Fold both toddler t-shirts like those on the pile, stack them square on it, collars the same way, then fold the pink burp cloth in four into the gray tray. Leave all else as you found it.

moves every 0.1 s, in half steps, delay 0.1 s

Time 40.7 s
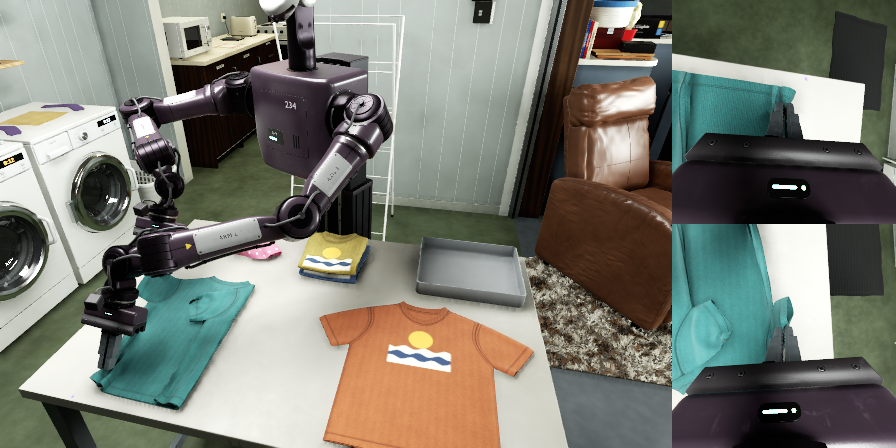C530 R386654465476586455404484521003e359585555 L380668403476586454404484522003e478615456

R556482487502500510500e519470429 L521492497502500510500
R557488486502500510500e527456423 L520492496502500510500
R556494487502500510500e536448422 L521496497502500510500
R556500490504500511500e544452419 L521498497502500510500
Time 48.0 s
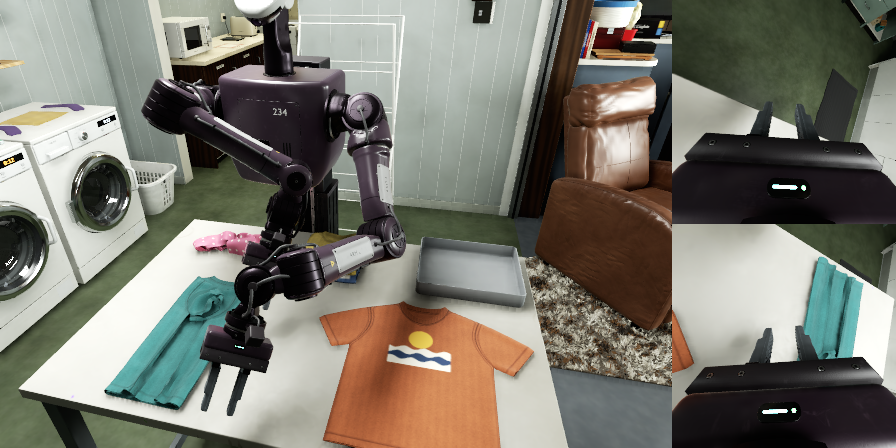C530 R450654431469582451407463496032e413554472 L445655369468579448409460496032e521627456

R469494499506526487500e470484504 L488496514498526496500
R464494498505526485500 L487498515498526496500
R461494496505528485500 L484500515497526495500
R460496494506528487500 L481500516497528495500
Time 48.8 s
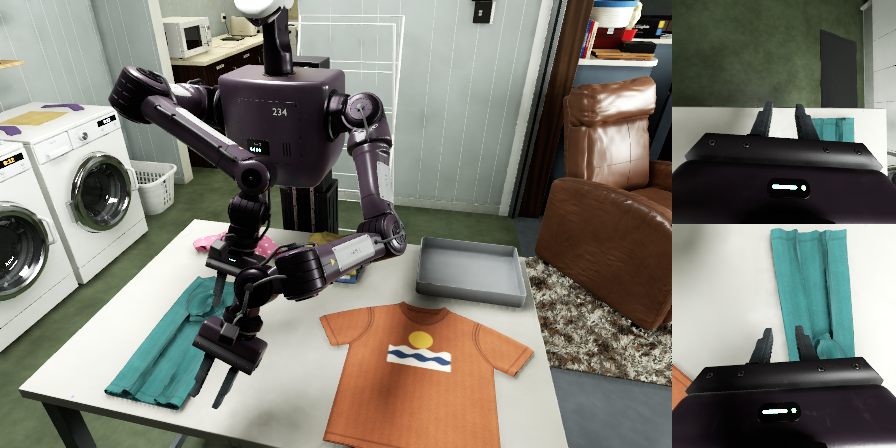C530 R434652427473592472407482533032e396550473 L438656374455580461412468536032e520623453

R452502485506532484500 L476502516497532495500
R452504485506532484500 L477506517498530493500
R452504482507532482500 L476504516495530493500
R452504482507532482500 L477504517495532493500
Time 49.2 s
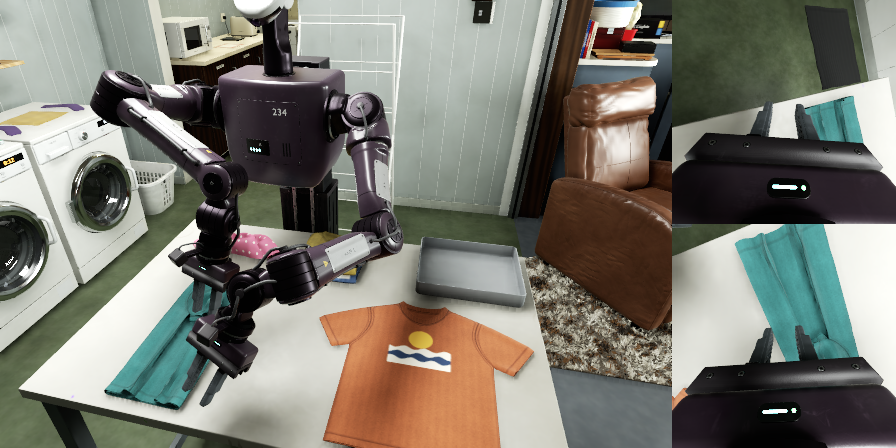C530 R423653423479596483417492555032e386553475 L433657377450582470422473557032e518620450

R452504479507532482500 L477504517497532495500
R453506478507534482500 L476506516498532493500
R453506478506534484500 L476508516497532492500
R456508478506532484503 L477506514495532493503
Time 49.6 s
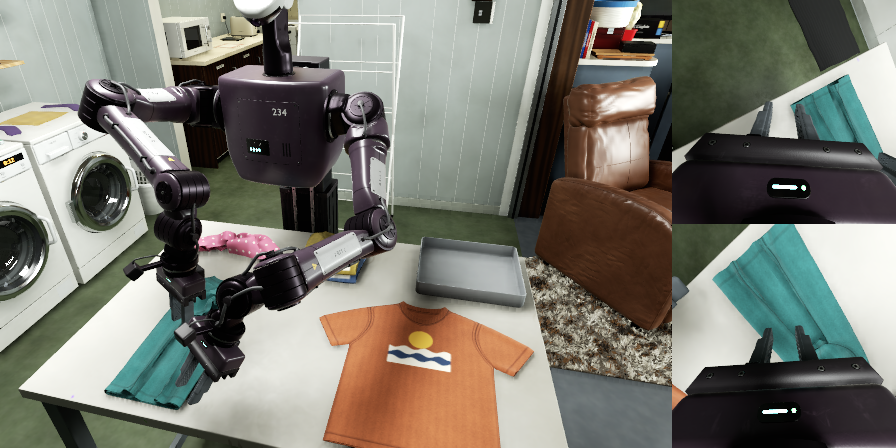C530 R413655418489599493433498574032e378557476 L427659380449584481437479575032e513616447

R456508475506532484500 L478506516497532495500
R457510476507534482500 L481506516497532495500
R458510475507534482500 L481508516498532493500
R460512476506532484500 L481510513498532493500
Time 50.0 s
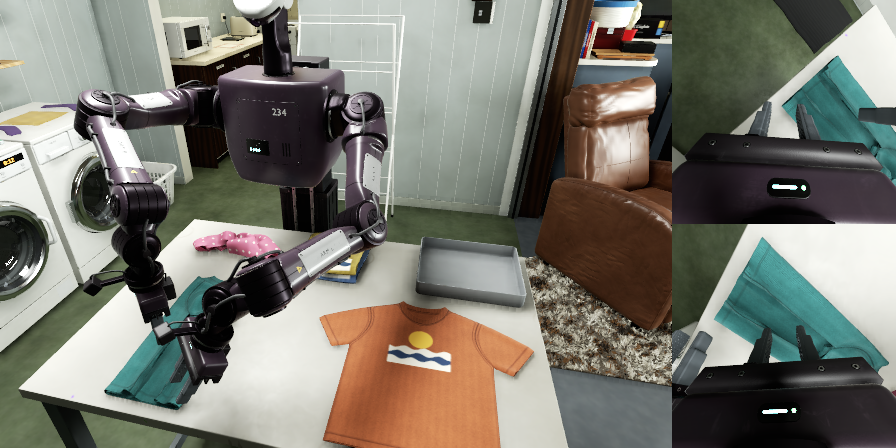C530 R402658411503600500457501590035e375563477 L422661383449586493459483590035e507610444

R463512476506532484500 L480510514497532495500
R464512474506532484500 L483510514495530493500
R468514475506530484500 L484508512495528493500
R473516476505528485500 L487508512497528495500
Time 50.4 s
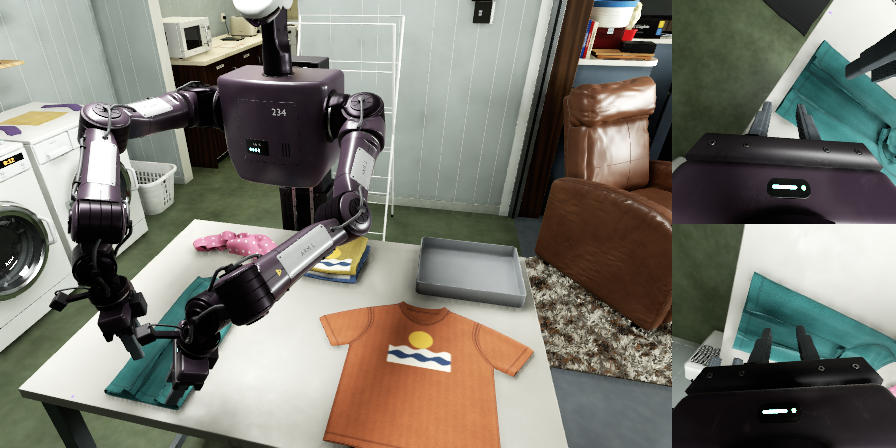C530 R395661405516599503479500598035e376569475 L418664385453588502481487597035e498603442

R477514480503526487500 L490508512497526495500
R482512481505524488500 L491506508498522496500
R486512485504522490500e557536480 L493504505495518496500e424434508
R491508489502518491500 L498502509495516496500e459464507
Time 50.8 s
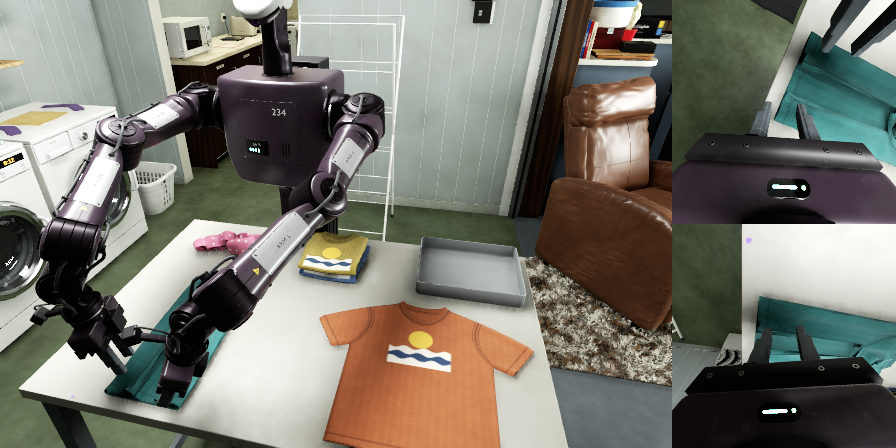C530 R391664400524597503495498600035e384577472 L415666385456590507495490599035e485591442

R492506493502516494500 L503506515498514496500e489496504
R497506495502514494500 L503510521501516496500e499508502
R497510492502516491500 L502508513498516496500e500512503
R495514490504520490500 L501508511498520496500e499512504
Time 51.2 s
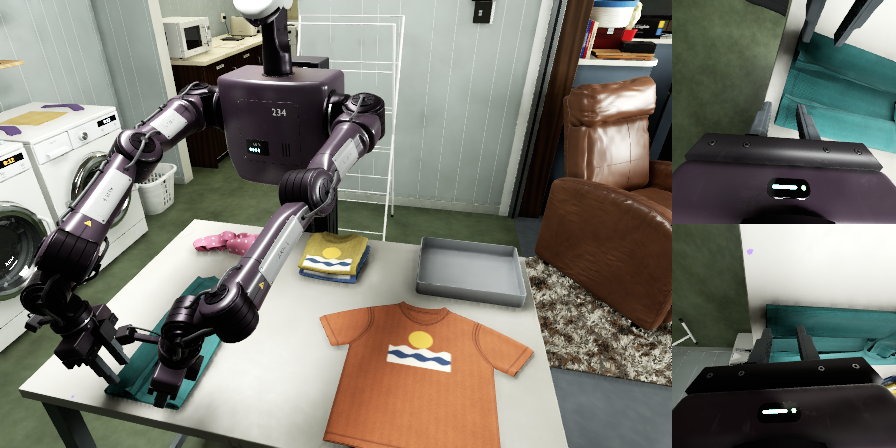C530 R389666397530595502507495600035e391582471 L414668386460591512507490599035e483591443

R499514492505522488500e502528504 L499506510498522496500e496512505
R502512494505522488500e490522505 L501506511498522496500e496514507
R503508500502516491500e493516505 L502504510497516497500e493514505
R503502503500508497500e496510505
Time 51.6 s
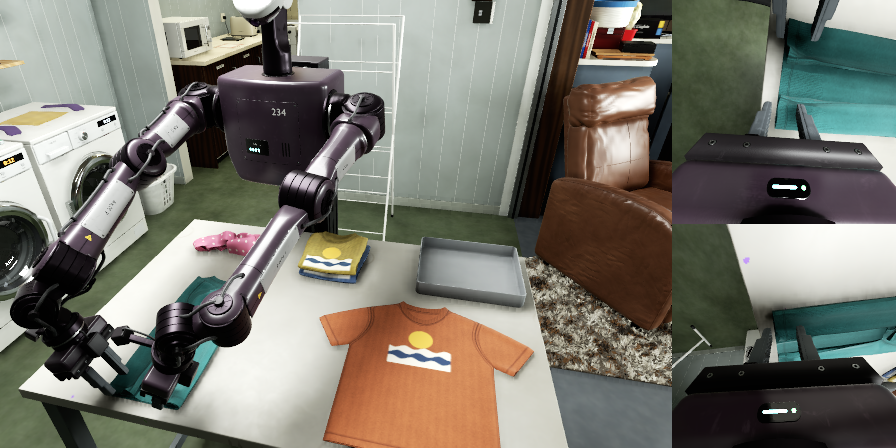C530 R389669394538592501521491597035e390586471 L414670387465592517522490597035e482593444

hold
hold
hold
L505496507
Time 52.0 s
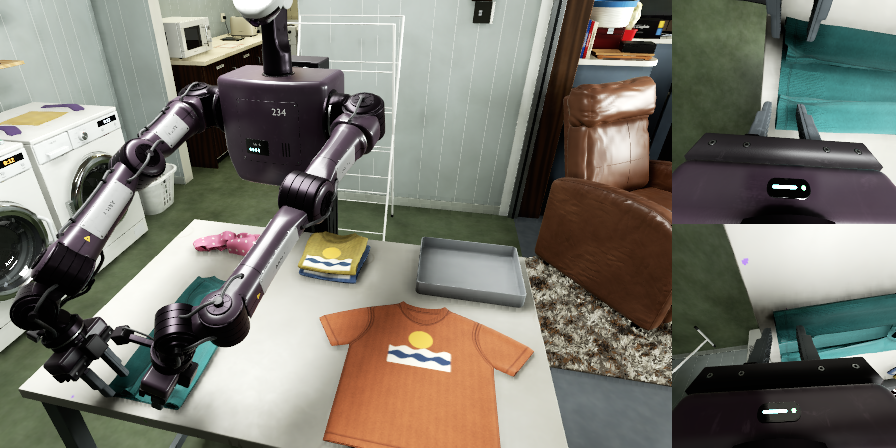C530 R389670393538592500522491597035e390586471 L414670387465592516522491597035e482594444

hold
R504496511
R505496512
hold
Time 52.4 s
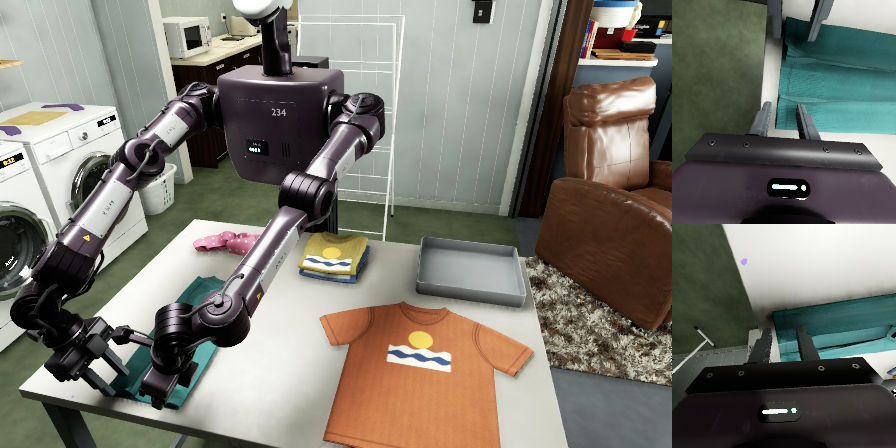C530 R389669394538592500522491597035e389585471 L414670387465592516522491597035e482594444

hold
hold
R502500507 L505498507
R502502507 L506500511
R503502508 L508502512
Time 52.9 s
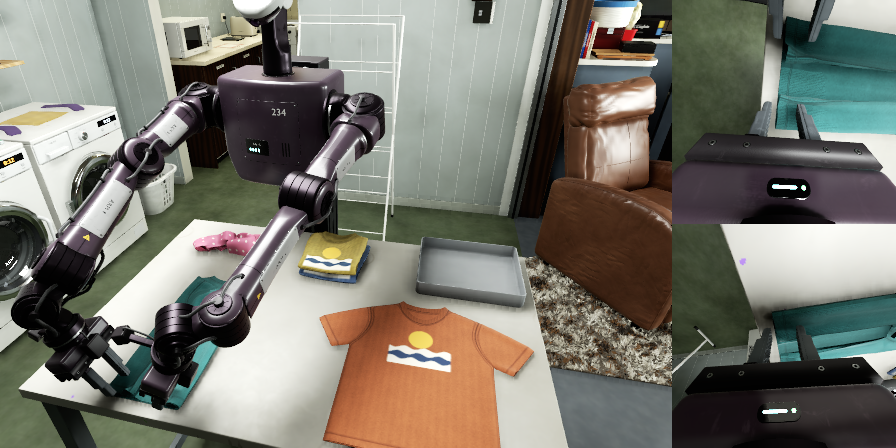C530 R389670394538592500522491597035e389586471 L414670388465592516522491597035e482594444

R503502508 L508502509
R503502508 L506502508
L505504510
R502500507 L503504508
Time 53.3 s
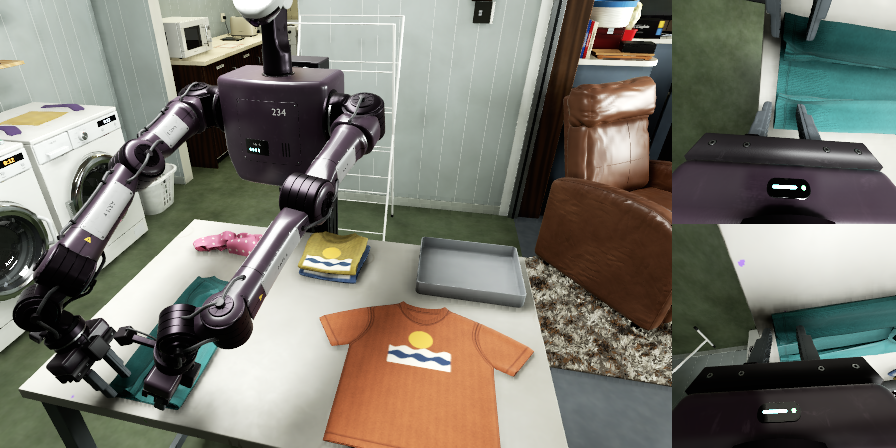C530 R389671394538592500522491597035e389587471 L414671388465592516522491597035e483595444

L505504507
R503500508 L505504507
R503500508 L505504507
L503502508
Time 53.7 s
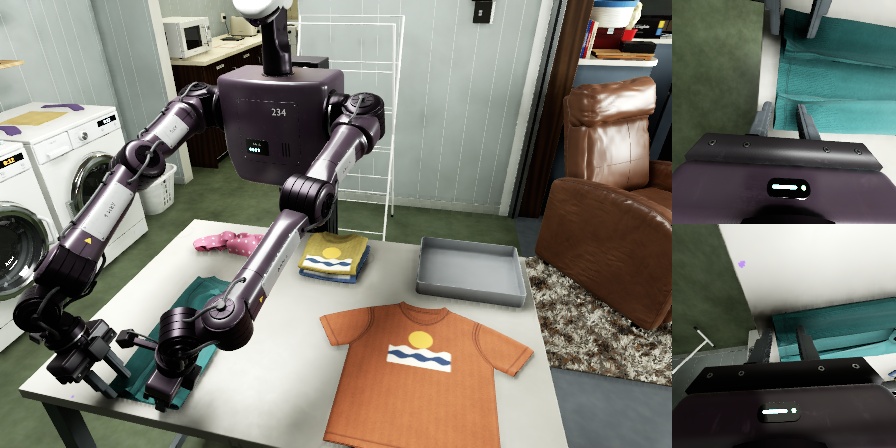C530 R389672394538592500522491597035e390587472 L415673388465592516522491597035e483595445

R502500507 L503502508
L503504505
R503500508500500500488 L503504505500500500488
L505502507
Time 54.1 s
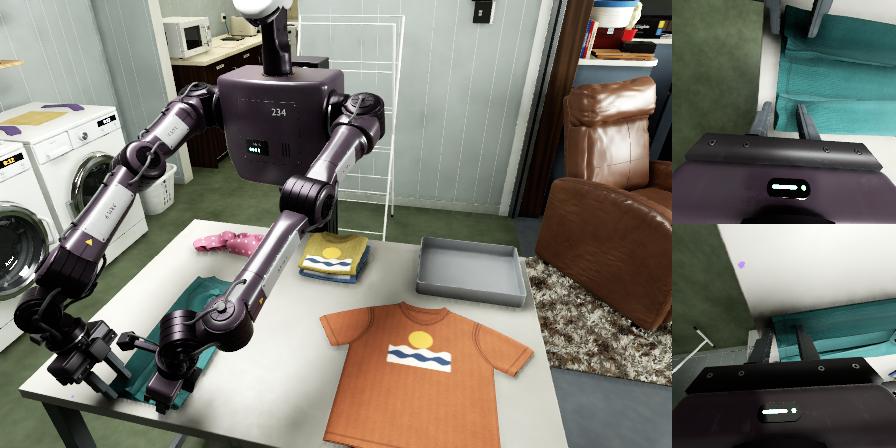C530 R390672394538592500521491597035e390588472 L414674388465592517522491597035e482596445

hold
hold
R502498507 L503502505
R502500507 L503504505
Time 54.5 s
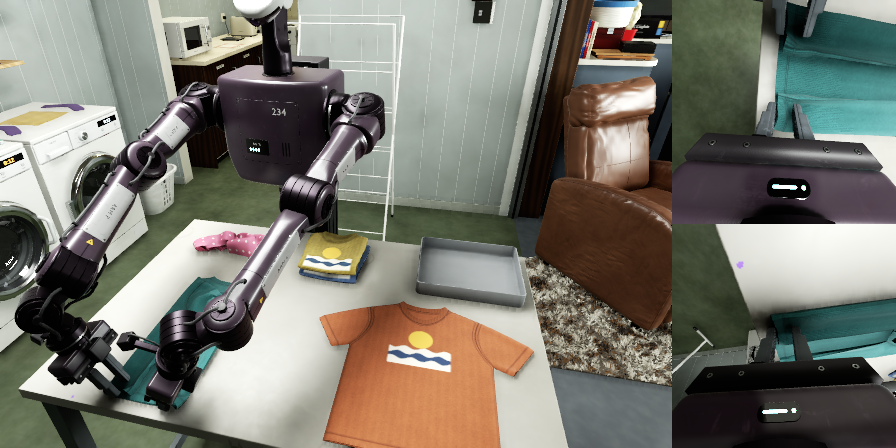C530 R390672394538592500521491597023e390588472 L414674388465592517522491597024e482596445

R502502507500500500490 L505504507498500499490
R500504506 L503504505498500499490
R500504506500500500497 L503504505499500502496
hold
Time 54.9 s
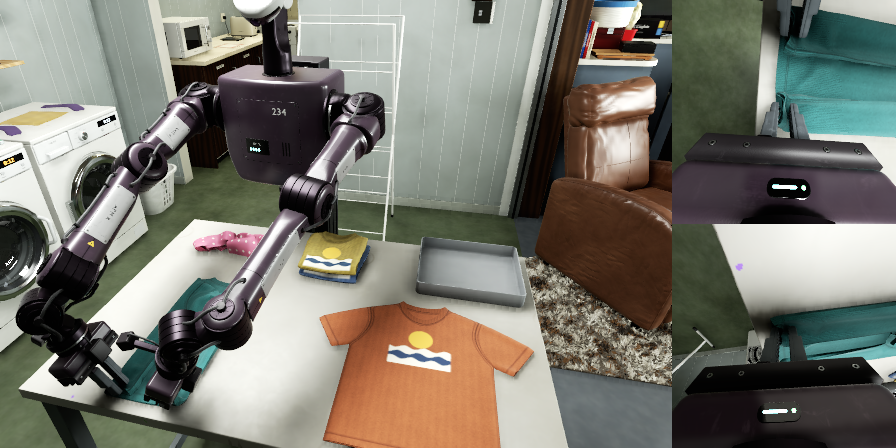C530 R389673394538592500521491597010e390589472 L414674388465592517522491597014e482596445

R503500505
R503502505
R502502507500500500495 L503504505498498499494
R502502507500500500495 L503502505498498499494
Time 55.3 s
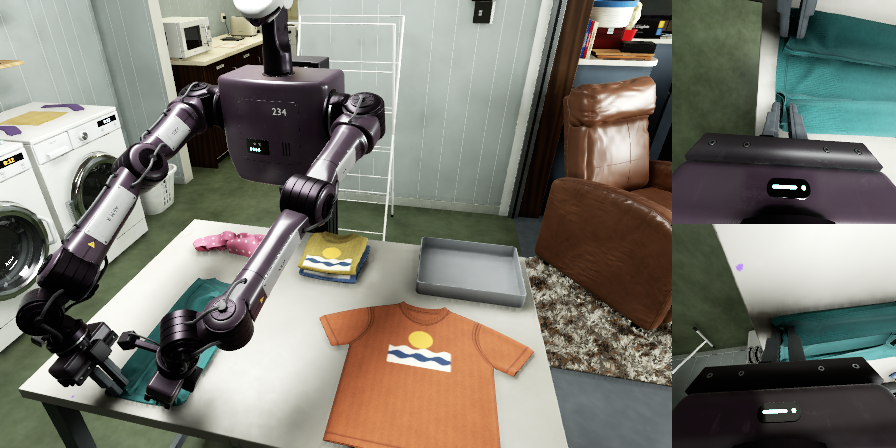C530 R389673394538592500521491597003e390589472 L414674388465592516522491597005e482596445

hold
L505504507
hold
L505504507500500500490
hold
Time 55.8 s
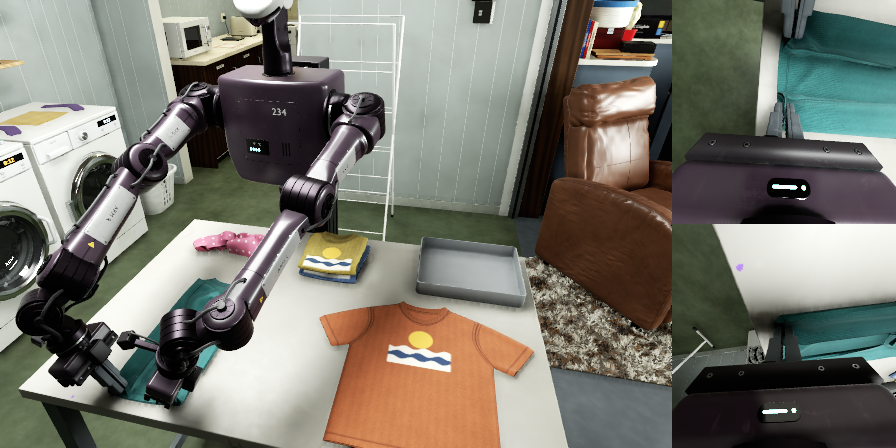C530 R389673394538592500521491597003e390589472 L414674388465592516522492597004e482596445

hold
L505506507
hold
L505504507
hold
hold
hold
L505506507
hold
L505504507
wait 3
L505506507
hold
L505504507
hold
hold
L505506507
hold
L505504507
hold
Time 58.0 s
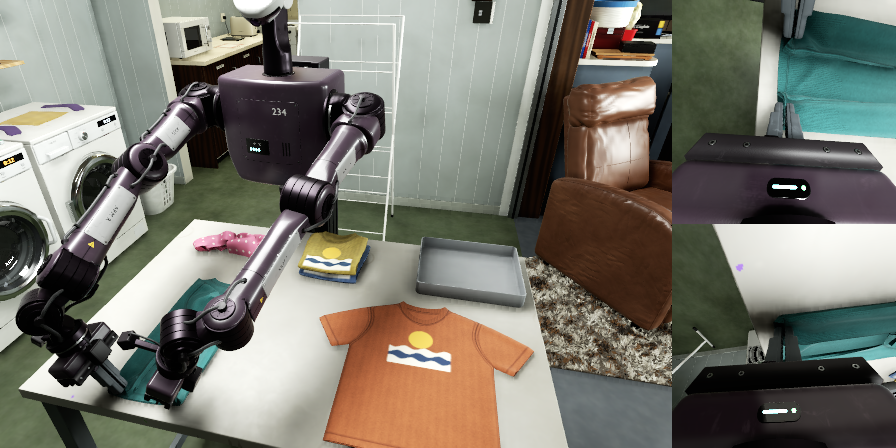C530 R389673394538592500521491597003e390589472 L414674388465592516522492597004e482596445

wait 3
L505506507
hold
hold
L505504507
hold
hold
L505506507
hold
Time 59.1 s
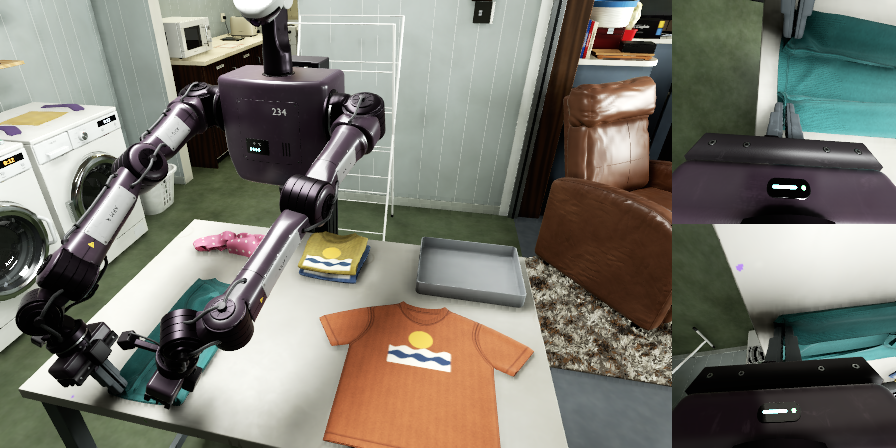C530 R389673394538592500521491597003e390589472 L414674388465592516522492597004e482596445

hold
L505504507
hold
hold
L505506507
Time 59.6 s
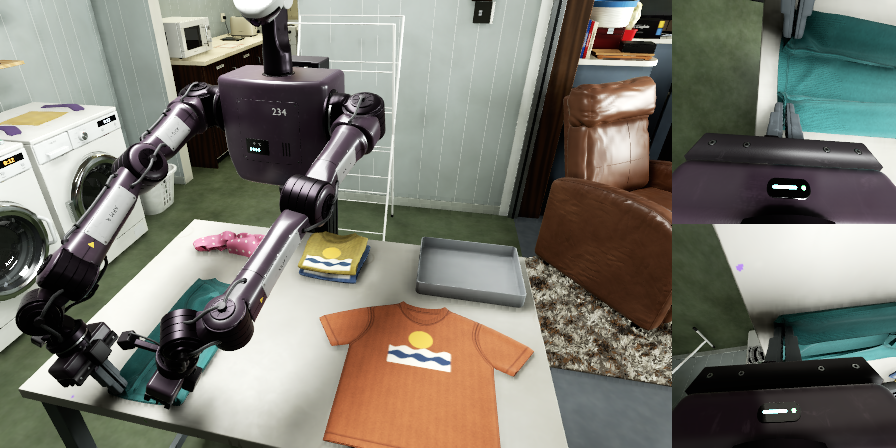C530 R389673394538592500521491597003e390589472 L414674388465592516522492597004e482596445

hold
hold
L505504507
R502504507
hold
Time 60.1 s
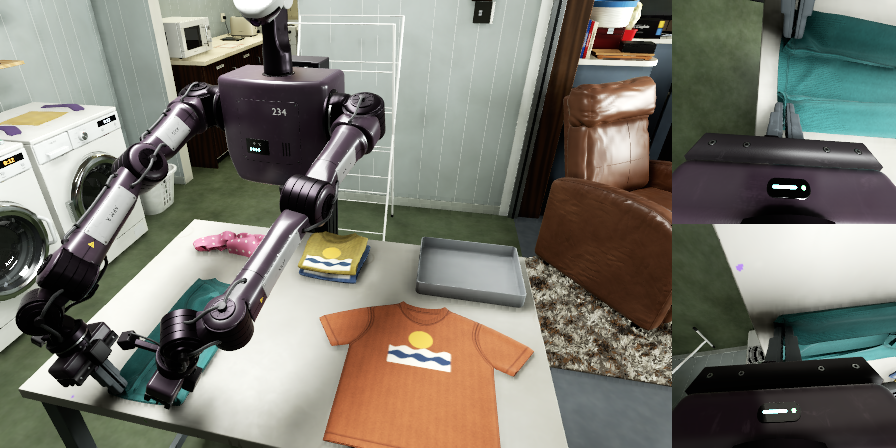C530 R389673394538592500521491597003e390589472 L414674388465592516522492597004e482596445

R502502507 L505506507
hold
hold
R501500508490504502500e466476505 L506500502492500501500e506530508
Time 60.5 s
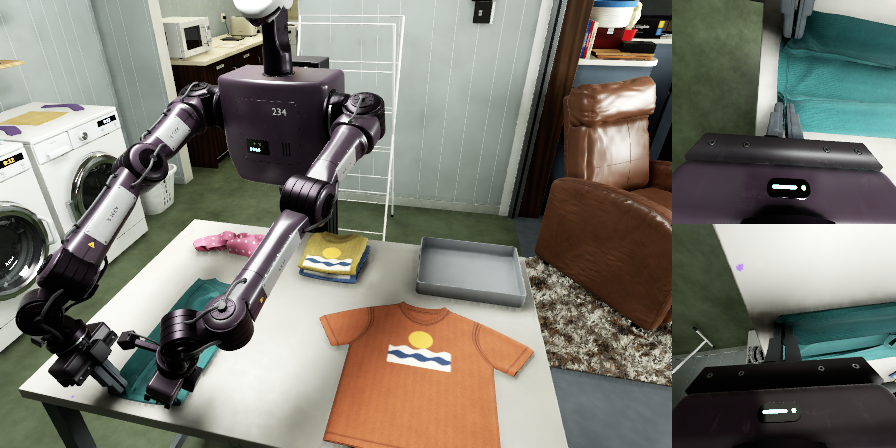C530 R389673394538592499522492597003e390589472 L414674388465592515522492597004e482596445

R502496513480504504500 L508494507482500503500
R504488517478500504500 L505486512478502504500
R504476517476500506500 L504480520475502505500
R503468515476500506500 L504474520475502505500
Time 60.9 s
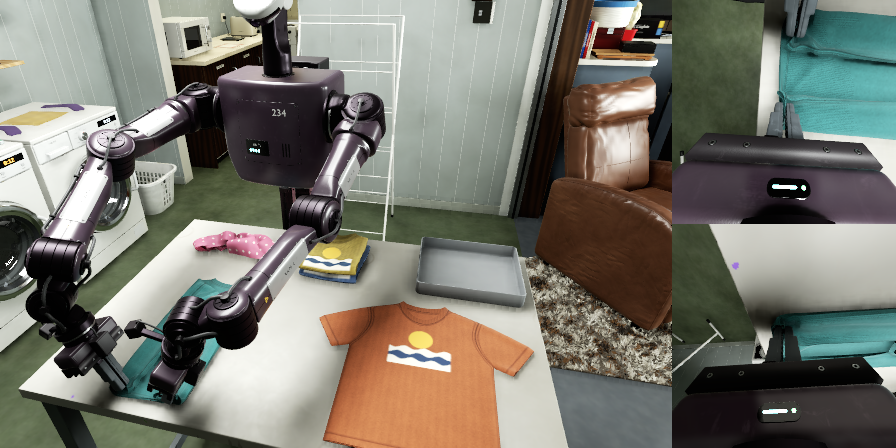C530 R389671396535592485524507597003e368581480 L415671389463593501522508597004e488613450

R507466517476500506500 L504470522476504506500
R510468516476502506500 L506468518476502506500
R508468518476502506500 L507470519476502506500
R509466521475502505500 L507468519475502505500e527542534
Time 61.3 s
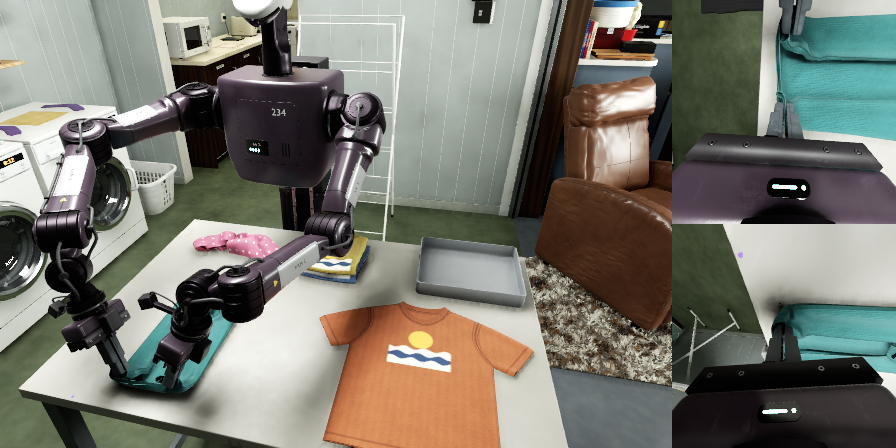C530 R390664399531590468524526594003e352579492 L416665393459590485523526594004e495625457

R509464523478502504500 L506464524475502505500
R509462526485500503500 L508462528483502504500
R510462528 L509462529
R509466526 L509466526
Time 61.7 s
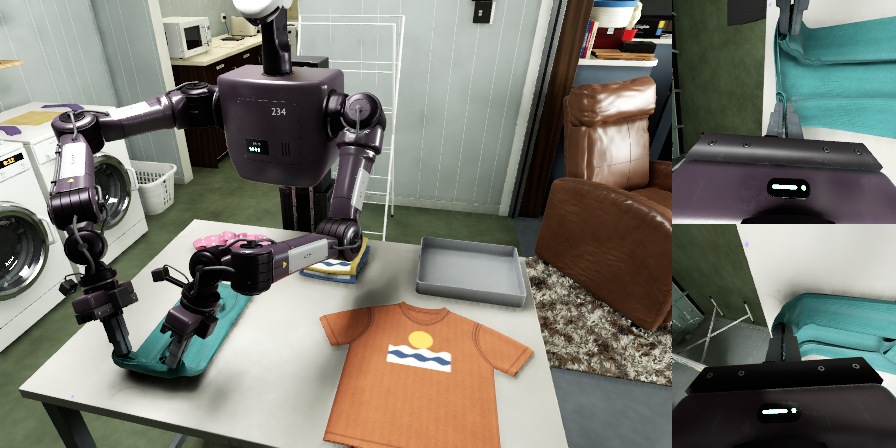C530 R392655405529586457524537590003e345578502 L417656399456586474523538589004e497631463

R507470525 L502464523499500502500e519478466
R509470529 L505464525e574444421
R512468535 L517468533501500498500e593420408
R514466539 L520470541e573424431
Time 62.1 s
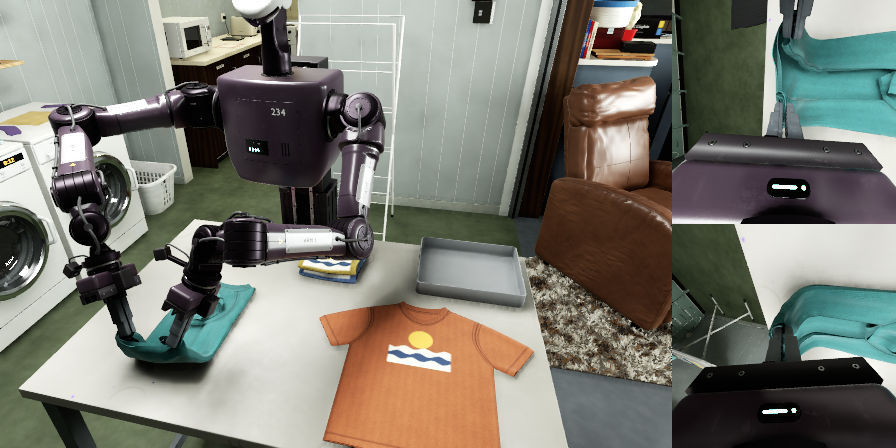C530 R394649412529586457524537590003e341575507 L419649405457586473523539589004e509622451

R513466543 L517470544e552436452
R513468546 L515470547e539444465
R513472549 L515472547e532448472
R515476550 L515474550e528452477
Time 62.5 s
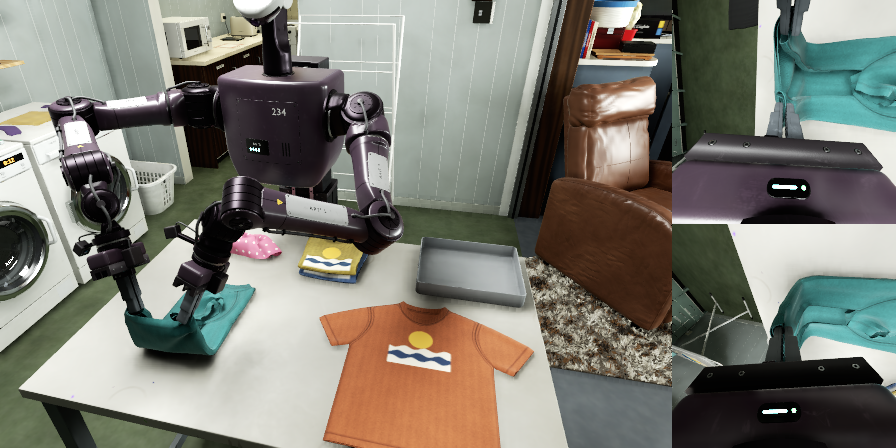C530 R396643420529586457524537590003e338573514 L421644414456586474523539589004e519609443

R515478550 L515478550e523460483
R515482553 L515482553e517464486
R515486553 L515486553e516466488
R515490547 L515490547e512474492
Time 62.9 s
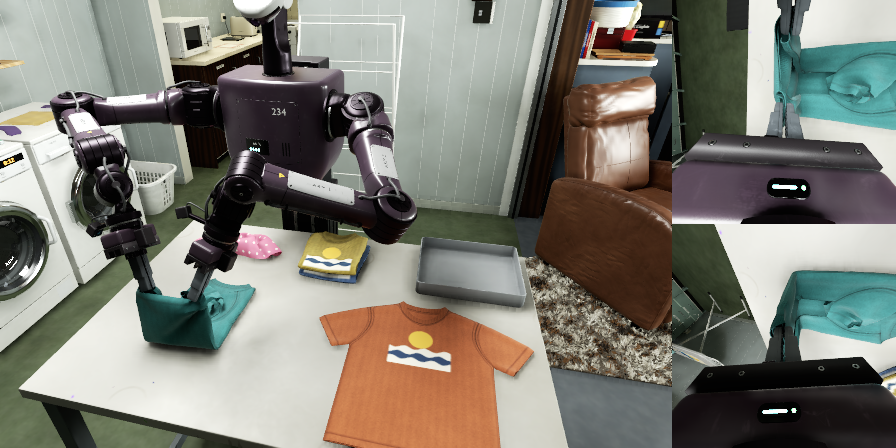C530 R399639433529586457524537590003e335572521 L424640426456586474523539589004e524601440

R509494526 L509496526e505486497
L503498508
hold
hold
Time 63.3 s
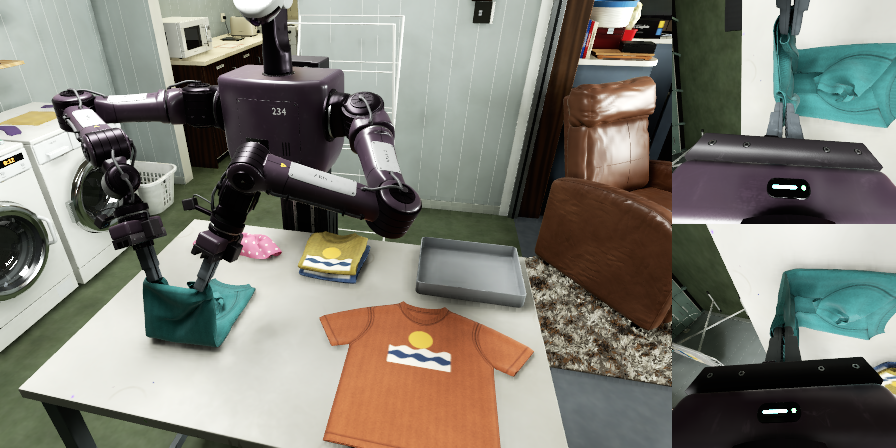C530 R400639435529586457524537590003e335571523 L425639428457586474523538589004e525599439

hold
R502498504
R503498500 L503498503
L504498501
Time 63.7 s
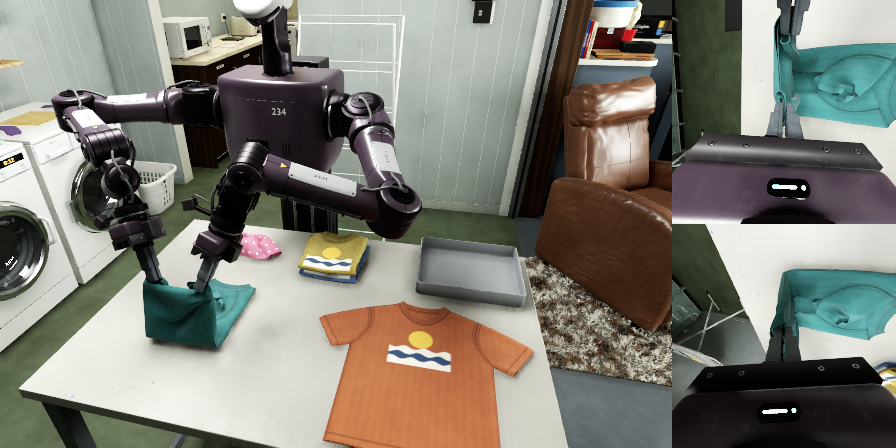C530 R400638435529586457524537590003e335571523 L425639429456586474523538589004e525599439

hold
hold
hold
hold
R506498524 L506496524e505490497
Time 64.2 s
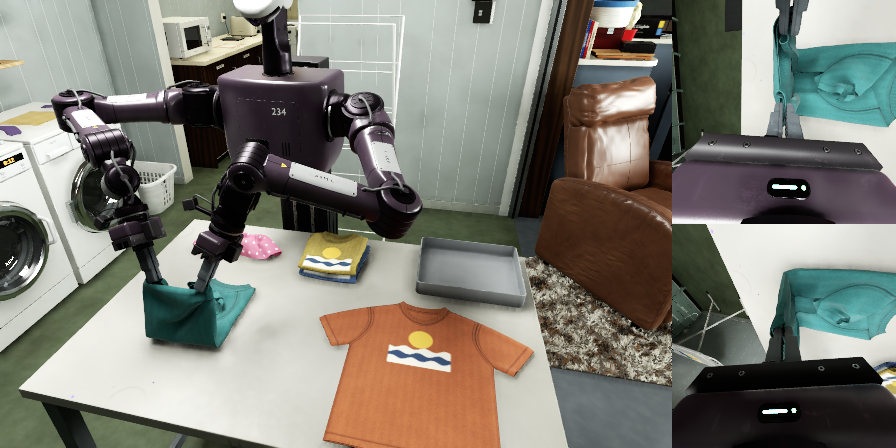C530 R400639434529586458524537590003e335571523 L425639428456586474523538589004e525599439

R513498546 L510494543499500502500e508478494
R515500556 L512498553e509474492
R517506554 L514506554e508476494
R515512550 L515512550e507478495
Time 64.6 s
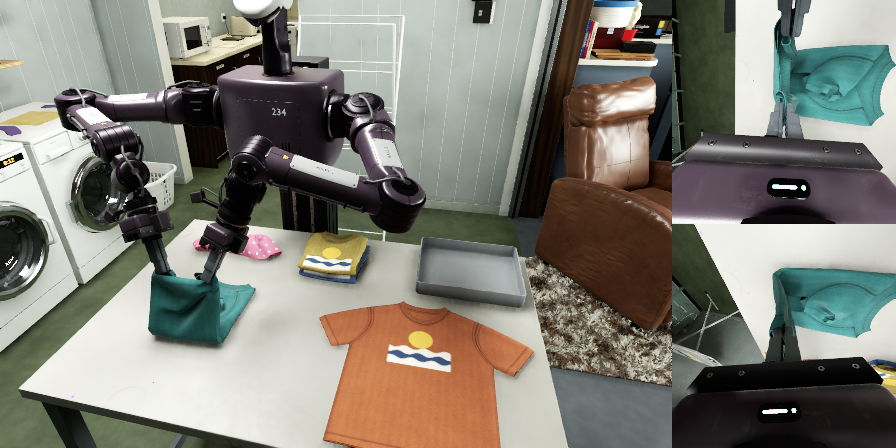C530 R402639445529586457524537590003e333572530 L427639439456586474523539589004e527594438

R515516550 L515516547e504478495
R515520547 L513520549e502482494
R515522544 L512520547e500482494
R513526543 L513524543e500482494
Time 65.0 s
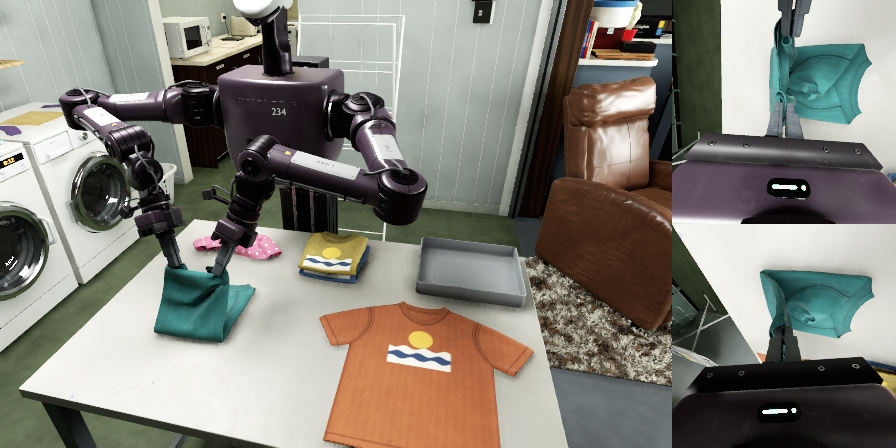C530 R405644455529586457524537590003e332574536 L430644449456586474523539589004e527589437

R511528542 L513526540e495486496
R511528539 L510528538e494486495
R511530536 L510530535e491488495
R511532530 L509532532e494504498
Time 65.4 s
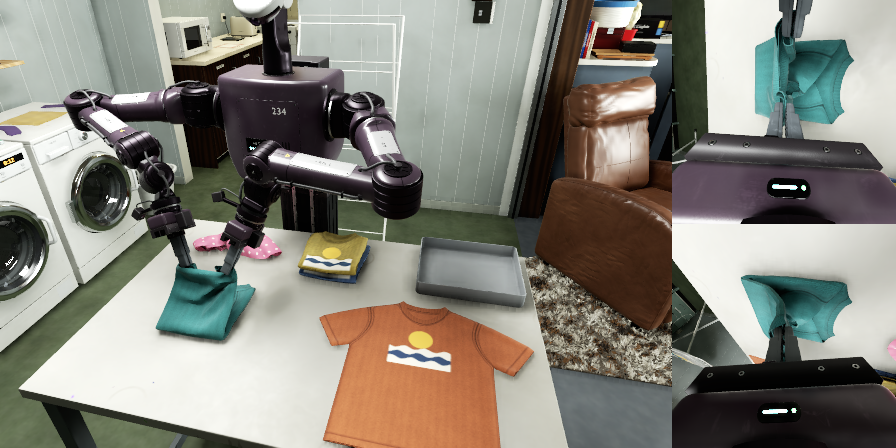C530 R407650463529586457524537590003e332576541 L432650457456586474523539589004e525586436

R509532529 L509532529e496518502
R507530525 L509530526e497522503
R509532523 L509532523e499520502
R507530522 L509530521
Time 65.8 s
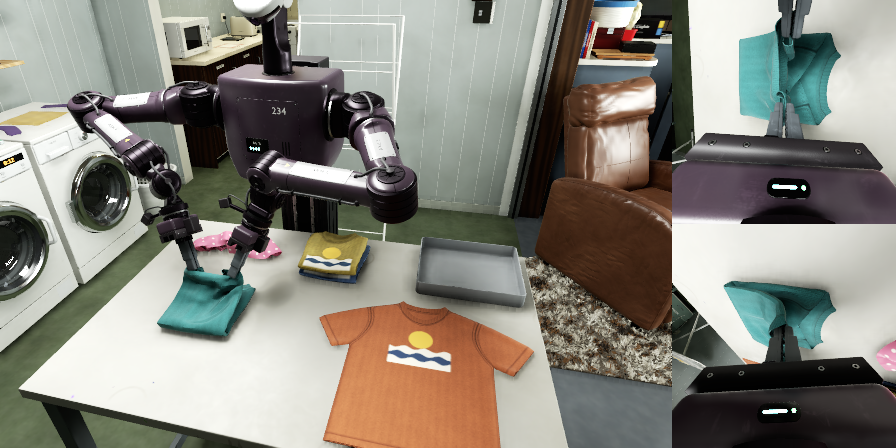C530 R409658469529586457524537590003e332579544 L433658463456586474523539589004e523590436

R507528519 L507528519
R505526515 L507526517
R505524512 L505524515e511532509
R505522512 L505522510
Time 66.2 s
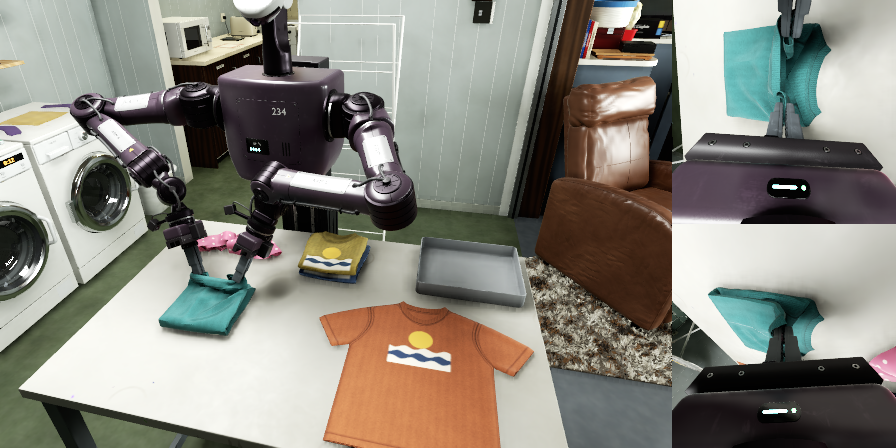C530 R409664472529586458524537590003e332580546 L434664466456586474523539589004e524595438

R504520511 L505520510
R503516508 L503516508
R505512507 L503512508
R503506505 L503506505
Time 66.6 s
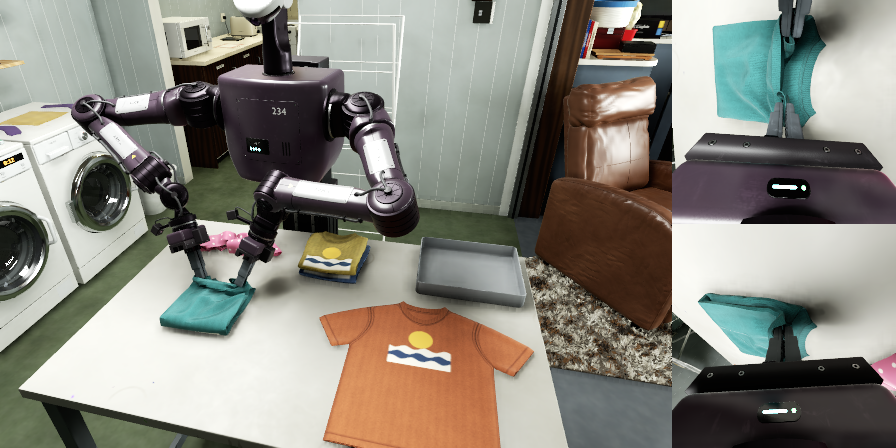C530 R410668474529586458524537590003e332582546 L435668468456586474523539589004e525598439

hold
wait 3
R503500500
R503500497 L501500498
hold
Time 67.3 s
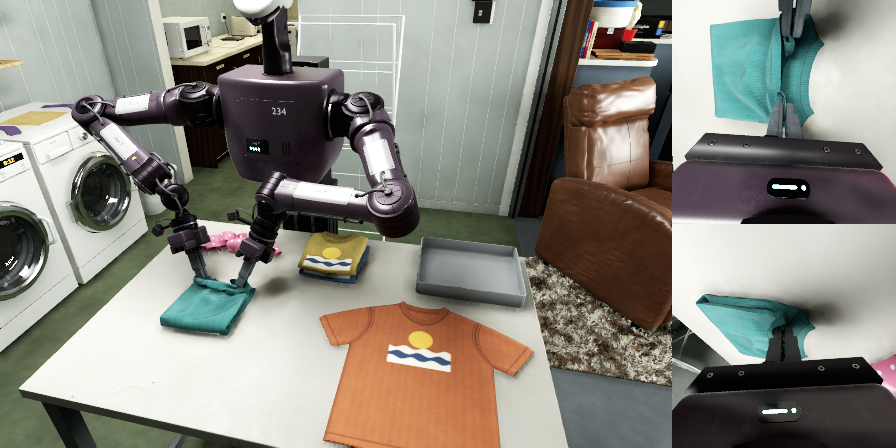C530 R410668474529586458524537590003e332582546 L435668468456586474523539589004e525599439

hold
hold
R505498507506500500511 L503498505506500500510
R505498512510500498521 L504496511510500498520
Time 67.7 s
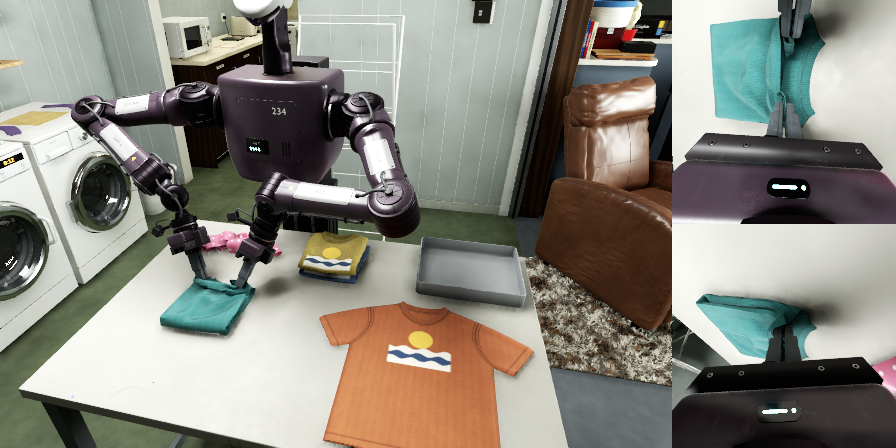C530 R410668474529586458524536590003e332582545 L435668468456586475523538589004e526598439

R505496512513500498500 L504496514513500498500
R504496514513500498529 L505496515513500498526
R505494515513500498500 L505496515513500498500
R505492515513500498500 L505492515511500496500
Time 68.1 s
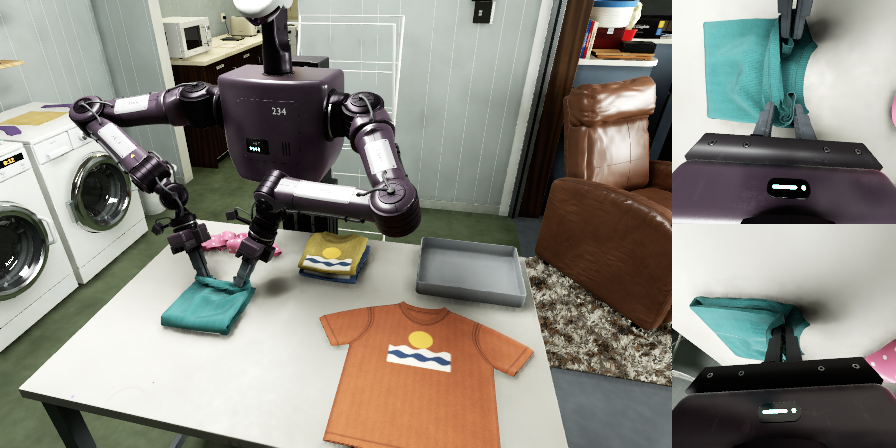C530 R410668477531589466524527593018e332581543 L435668470458589483524529593032e526598439

R506488518513500498500 L507488519511500496500
R506484524510500498500 L506484524511500499500
R506478524510500498500 L506476524511500499500
R506472521513500498500 L507470519511500496500
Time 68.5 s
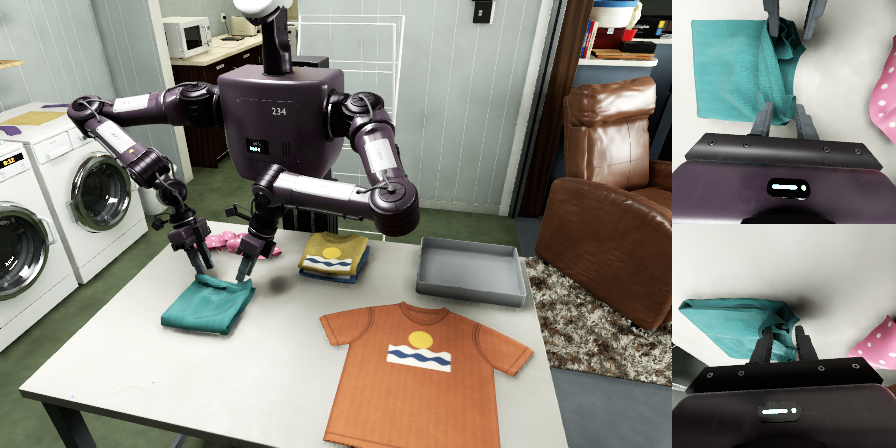C530 R411665481533591474525519595032e332580543 L436665475459591491524521595032e525597439

R504464511513498498500 L504462511513500498500
R503460503513498498500 L502460504513500498500e498460490
R503474500 L503474500
R503490500
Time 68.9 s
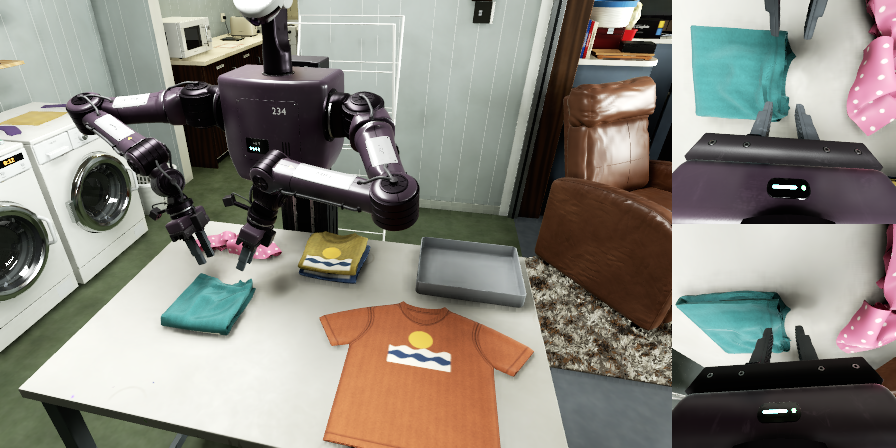C530 R412657483534592482525510596032e332578541 L437657476461592498524512596032e525591437

R503498503
hold
hold
hold
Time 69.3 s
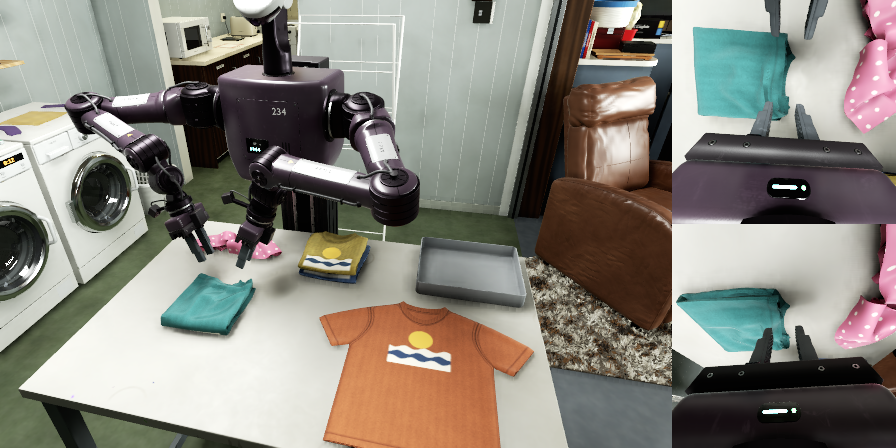C530 R412657483534592482525509597032e332578541 L437657476461592499525512596032e525591437

R496492502502502501500e500490497 L499496492501500496500e493486496
R489484501502502504500 L496494483501500493503e485472493
R483478498503500505500 L491492474502500491500e480460493
R477478496505500504500 L488492468502500491505e480454493
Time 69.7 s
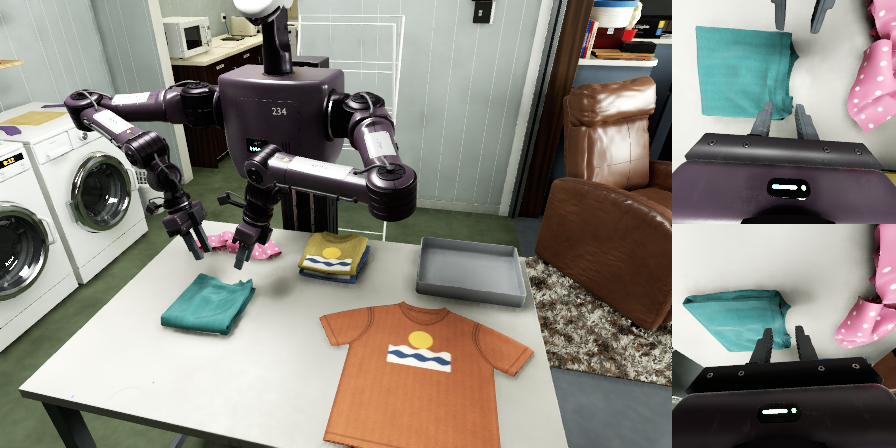C530 R409654483532593484525508596032e332575541 L435656473466594500525509596032e522585435

R470478492505500504500 L485494463501500490500e477462493
R464476493503500505500 L482498460502500489506e473468495
R461478493503500505500 L477500456502500489500
R458478490503500505500 L474500454502498489500
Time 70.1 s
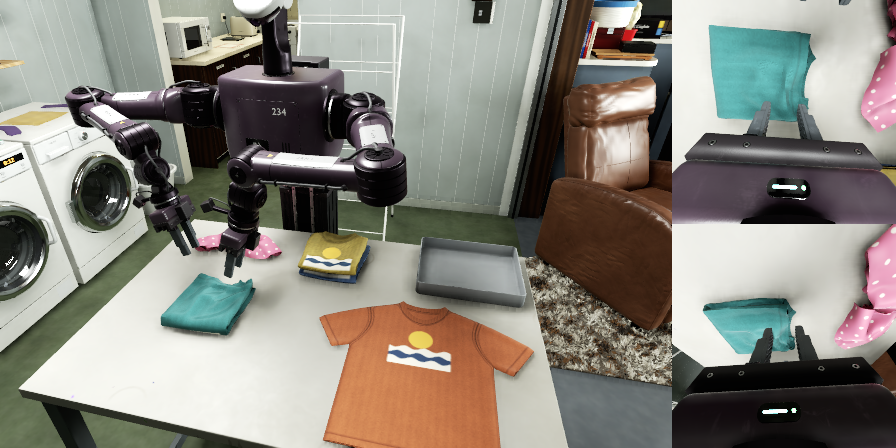C530 R401649481529595486525506597032e332574544 L431656463474596501526506596038e516578434

R454478489505500507500 L471504454502498489500e457482500
R452478488506500505500 L470506453502500489503e453468502
R452480488505502504500 L471510454502500489500e452472503
R452480488503502505500 L471512454502500489500e449478506
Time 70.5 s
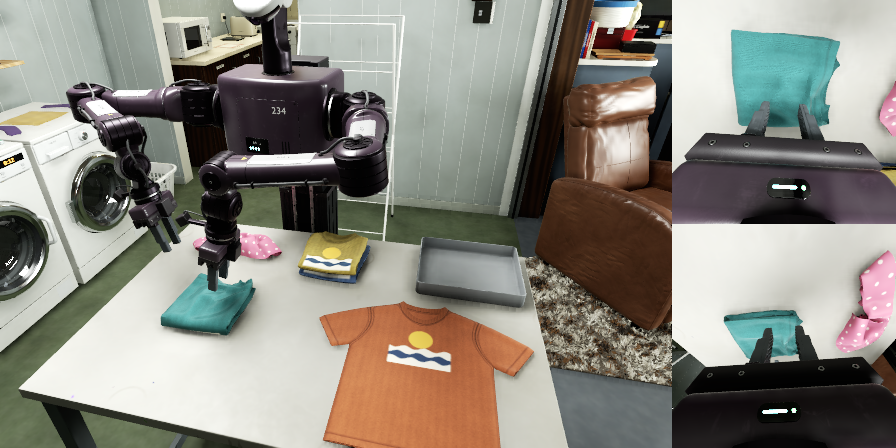C530 R389644477525596490525504597032e332572546 L423658452484599504526501597041e506573435

R454482489505500507500 L473514455502500489500e443484511
R455480490505500507500 L471512457502500489500e441482513
R458482490503500505500 L473516461502500489500e437480517
R460484492503500505500 L478520468501498490500
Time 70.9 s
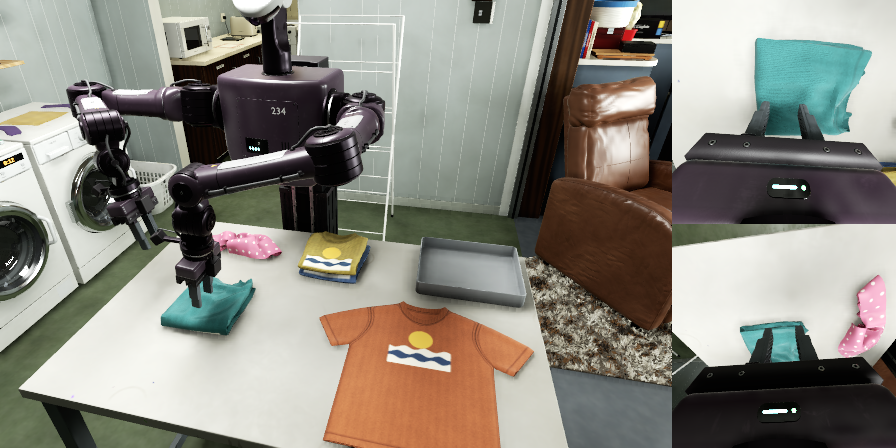C530 R380641475522597492525502597032e332571546 L417661443492600506526497597041e493569437

R463486494503500505500 L482522471501498490500
R469486497503500505500e502484491 L487524478501500490500
R474488499503500505500e504476490 L493524486502500491500
R480490501503500505500e502478491 L498520493501500493500
